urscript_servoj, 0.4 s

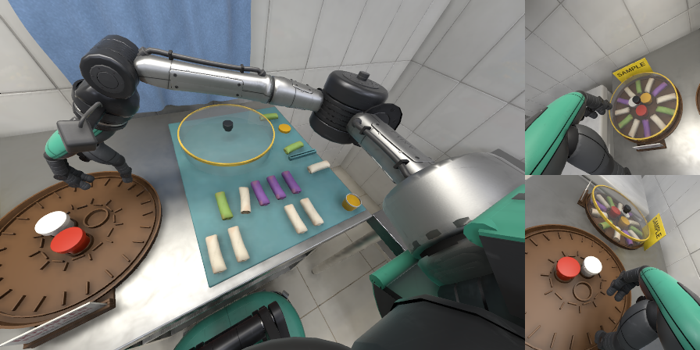R joints 99 21 -81 97 86 -60 1, 481 119 90, 0 1 -100, 25 97 1, 52, tips 15 13 124, 24 80 125, 6 80 125, -10 40 65, -21 39 59. L joints 120 109 -57 119 91 -102 27, 337 480 299, 0 0 -100, -94 -33 0, 96, tips 15 12 123, 21 -106 124, 4 -106 125, -13 -107 122, -28 -104 102. Torso joints 155. Base. Head -26 38. Camera 181 -38 387, 53 -34 -77, -43 -90 11
servoj([1.7326, 0.3588, -1.4166, 1.6994, 1.4991, -1.0489, 0.0134]) # right
rq_move(117) # right
set_thumb([0.015, 0.013, 0.124]) # right
set_index([0.024, 0.080, 0.125]) # right
set_middle([0.006, 0.080, 0.125]) # right
set_ring([-0.010, 0.040, 0.065]) # right
set_little([-0.021, 0.039, 0.059]) # right
servoj([2.1022, 1.8944, -0.9972, 2.0808, 1.5875, -1.7834, 0.4730]) # left
rq_move(0) # left
set_thumb([0.015, 0.012, 0.123]) # left
set_index([0.021, -0.106, 0.124]) # left
set_middle([0.004, -0.106, 0.125]) # left
set_ring([-0.013, -0.107, 0.122]) # left
set_little([-0.028, -0.104, 0.102]) # left
set_torso([0.155])
set_base([0.000, 0.000, 0.0000])
set_head([-0.4539, 0.6716])

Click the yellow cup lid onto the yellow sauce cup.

servoj([1.7025, 0.6602, -1.3361, 1.7822, 1.6619, -1.1177, -0.2329]) # right
set_index([0.023, 0.080, 0.125]) # right
set_little([-0.021, 0.040, 0.060]) # right
servoj([2.1033, 1.8931, -0.9947, 2.0801, 1.5874, -1.7862, 0.4728]) # left
